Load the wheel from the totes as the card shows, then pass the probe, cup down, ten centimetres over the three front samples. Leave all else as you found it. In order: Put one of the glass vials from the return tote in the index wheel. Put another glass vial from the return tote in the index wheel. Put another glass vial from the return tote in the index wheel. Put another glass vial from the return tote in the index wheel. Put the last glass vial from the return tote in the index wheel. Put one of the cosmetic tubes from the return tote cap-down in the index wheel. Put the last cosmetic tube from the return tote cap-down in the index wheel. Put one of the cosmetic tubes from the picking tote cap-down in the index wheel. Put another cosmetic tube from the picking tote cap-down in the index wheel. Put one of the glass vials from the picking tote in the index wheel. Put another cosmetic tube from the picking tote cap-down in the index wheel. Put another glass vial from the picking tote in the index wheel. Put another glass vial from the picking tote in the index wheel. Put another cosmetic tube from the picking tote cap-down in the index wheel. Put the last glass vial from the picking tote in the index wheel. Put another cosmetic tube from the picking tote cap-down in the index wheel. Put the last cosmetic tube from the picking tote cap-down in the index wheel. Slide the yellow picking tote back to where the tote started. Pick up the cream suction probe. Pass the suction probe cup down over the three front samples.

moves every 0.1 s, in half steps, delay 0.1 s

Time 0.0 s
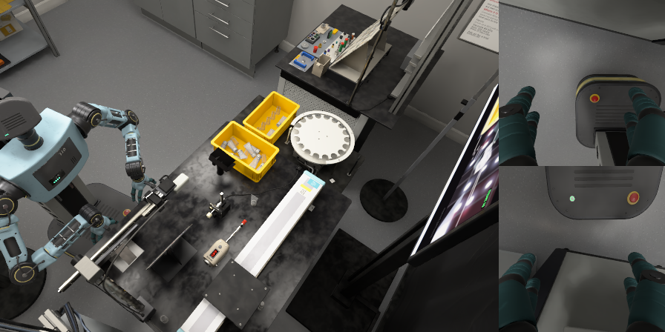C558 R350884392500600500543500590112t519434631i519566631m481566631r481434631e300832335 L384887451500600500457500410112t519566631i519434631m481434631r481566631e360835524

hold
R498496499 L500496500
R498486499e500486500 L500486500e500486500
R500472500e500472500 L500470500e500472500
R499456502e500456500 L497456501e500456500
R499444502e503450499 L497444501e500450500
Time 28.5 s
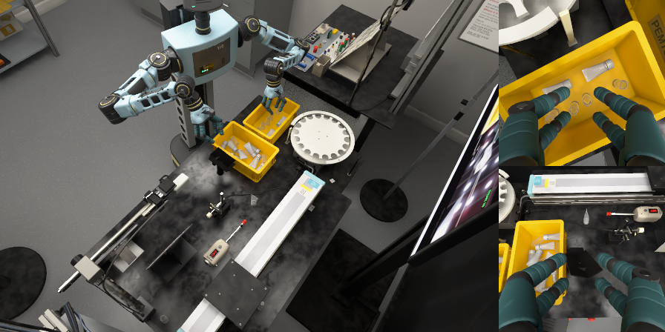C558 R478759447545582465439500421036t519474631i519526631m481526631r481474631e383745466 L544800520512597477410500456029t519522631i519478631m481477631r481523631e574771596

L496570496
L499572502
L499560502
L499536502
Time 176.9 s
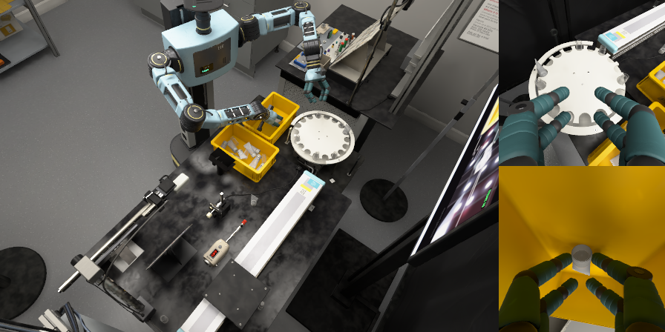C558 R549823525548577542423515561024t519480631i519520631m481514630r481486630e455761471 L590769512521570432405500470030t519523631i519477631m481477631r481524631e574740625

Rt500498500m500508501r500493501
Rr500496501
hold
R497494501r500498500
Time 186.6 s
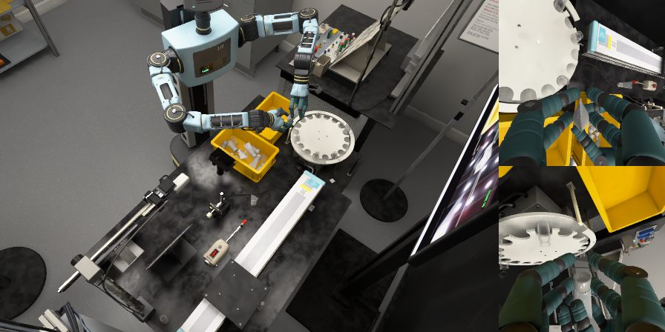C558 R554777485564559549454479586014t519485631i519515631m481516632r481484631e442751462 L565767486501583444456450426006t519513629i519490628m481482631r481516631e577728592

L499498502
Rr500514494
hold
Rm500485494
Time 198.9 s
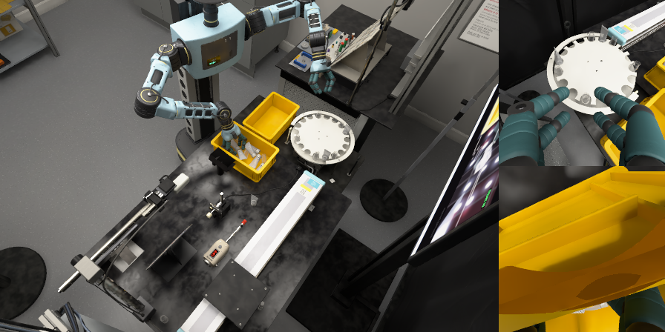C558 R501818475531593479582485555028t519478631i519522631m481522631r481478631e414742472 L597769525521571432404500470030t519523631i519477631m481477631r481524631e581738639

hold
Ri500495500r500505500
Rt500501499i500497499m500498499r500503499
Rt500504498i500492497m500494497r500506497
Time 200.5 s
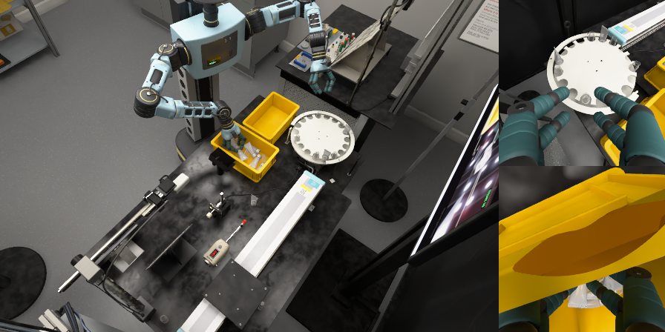C558 R501816476531593479582485555021t518481631i519518631m481513629r481487629e413741472 L597769525521571432404500470030t519523631i519477631m481477631r481524631e581738639

R497416501t500504499i500495498e486464506
R498432499i500494498m500498500r500502500
R500458500t500505498i500493497
R500480500t500505498i500492497m500497499r500503499
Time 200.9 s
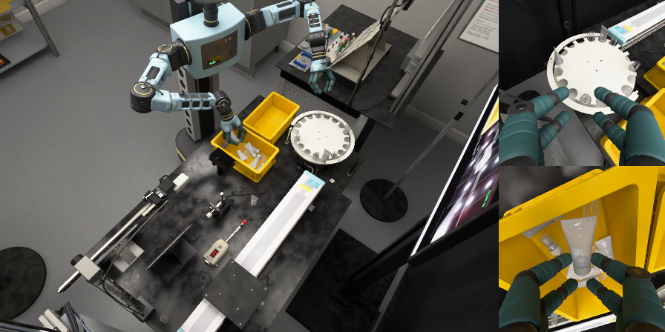C558 R501801476532593479582484555020t518481631i519518631m481513629r481487629e410734473 L597769526521571432404500470030t519523631i519477631m481477631r481524631e581738639

Rt500503499i500495498m500501500r500499500
Rt500502500i500496499m500502501
hold
Rr500498501
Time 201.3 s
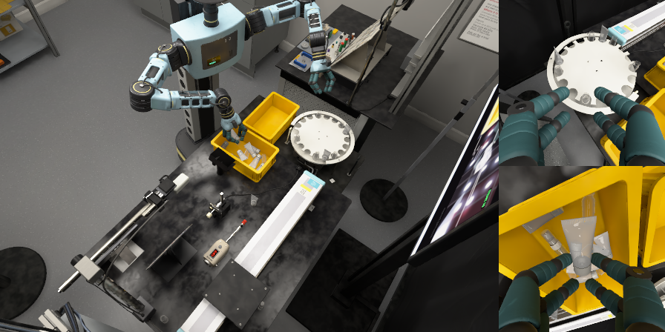C558 R501799476532593479582484555021t518481631i519518631m481512629r481488629e410734473 L597769525521571432404500470030t519523631i519477631m481477631r481524631e581738639

Rt500503499
R497500501
hold
R496500500
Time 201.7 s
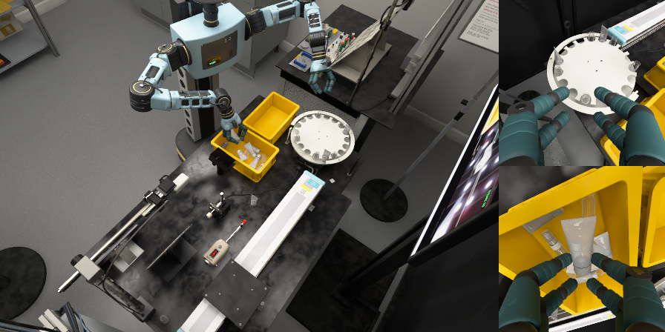C558 R501799476532593479582484555021t518482631i519518631m481514630r481486630e410734473 L597769526521571432404500470030t519523631i519477631m481477631r481524631e581738639

hold
hold
hold
R504478502502502501500 L492498498504512488500
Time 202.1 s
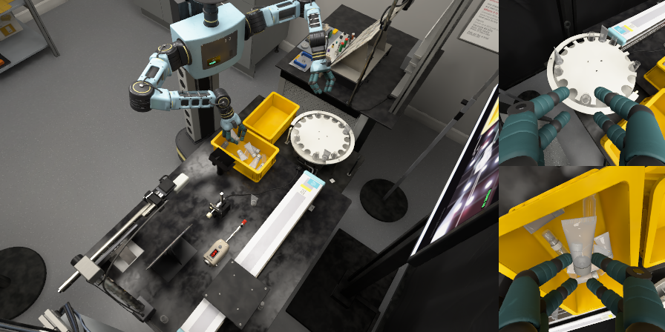C558 R501799475532593479582484555021t518482631i519518631m481514630r481486630e410734473 L597769526521571432404500470030t519523631i519477631m481477631r481524631e581738639

R508458502504504500500 L487496494506526474500
R521446502511512501500 L479494489512544454500
R535448502518520500500 L474494485515560438500
R544458502524524501500 L469492482518570428500
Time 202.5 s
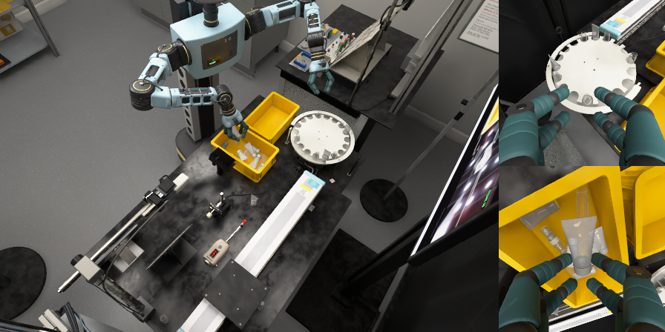C558 R503793476530594482584483551021t518482631i519518631m481514630r481486630e411732473 L595768524522570432402518488030t519523631i519477631m481477631r481524631e581737638

R550468503526528502500 L470492480519574422500t500502500i500498500m500499500r500501500
R556470504528532503500i500494498m500499499r500501499 L468492479519574422500
R563468505530536504500t500504499i500493498m500498499r500502499e575482502 L467492481520576420500
R561468504529534505500i500492498m500497499r500503499 L467492481522574421500e504478479
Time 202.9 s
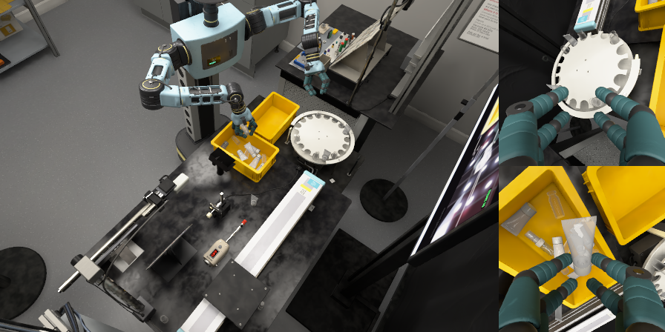C558 R514786476525597494593477529020t518482631i519518631m481513629r481487629e424729472 L589767520523568430431562537033t519525631i519475631m481476631r481524631e582735635

R555470503527532505500t500505498i500491497m500497499r500503499 L467490481522574421500
R557470502526534506500t500506498m500497499r500504499 L467490481520570425500
R562470502529538508500 L471492483519564431500
R561470504527536509500i500491497 L477494488514548445500
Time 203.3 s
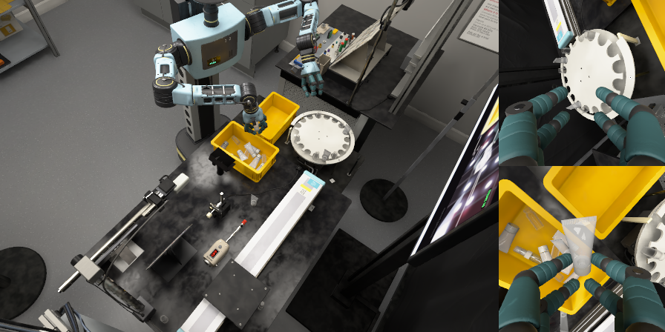C558 R525781477521598506598479505020t518482631i519518631m481510628r481491628e437728474 L584765516524566428487575565034t519525631i519475631m481476631r481524631e583732632

R555472505524532510500 L482496491510536458500
R563468503527538513500 L484496492510532462500
R577462503531546518500 L480494490512538459500
R579462504531546518500 L478494487515548443500e500478482
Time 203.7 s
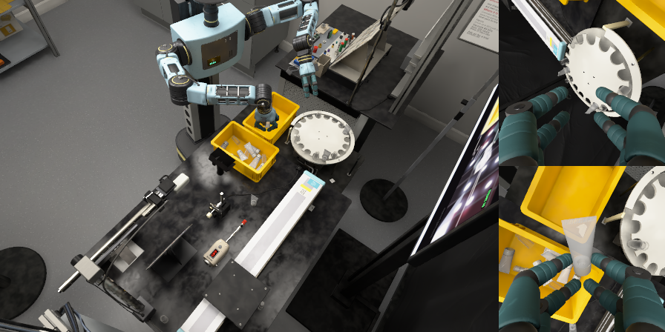C558 R534776477516597517598487483020t518482631i519518631m481510628r481491628e447728477 L581765515524565428517571569034t519525631i519475631m481476631r481524631e583731630

R569468506526538515500 L472492484519560431500
R540480505515524510500 L469492482522566421500
R516490504507512504500 L465490480523568418500
L463490479523568415500
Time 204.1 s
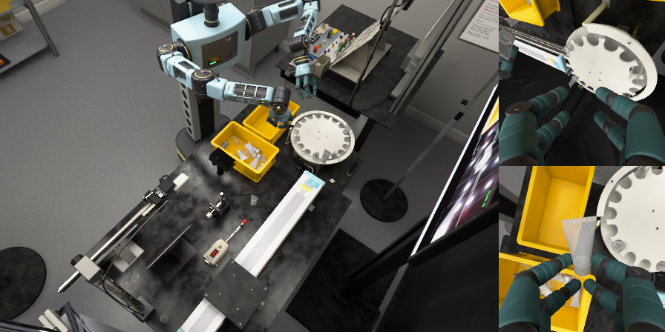C558 R546771478511595529592501462020t518482631i519518631m481510628r481491628e467729488 L578764512525563426565545561034t519525631i519475631m481476631r481524631e583727627

Rt500503499i500494498m500503501r500497501 L463490479523568415500e495468470
Rt500502500i500496499m500505502r500495502 L465492480523568415500e492464471
L467492481524566416500e496472469
L467492481525564414500e498480468
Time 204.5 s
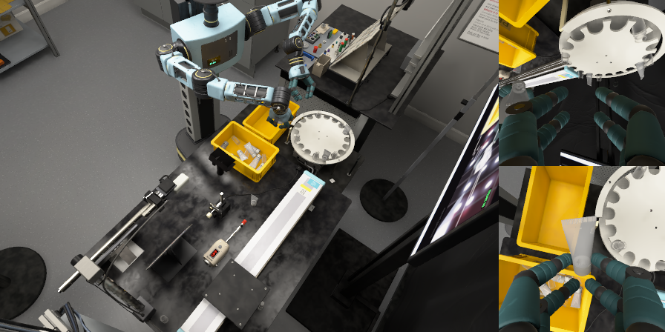C558 R546771478512595529592500461021t518481631i519518631m481512629r481489629e468729488 L572763508526560424596495529034t519525631i519475631m481476631r481524631e582722622

Rm500501500 L465492480525564414500e496478464
R496500500 L466492478523564413500e490470466
L466490478523564413500
L467492481524564412500e489472468
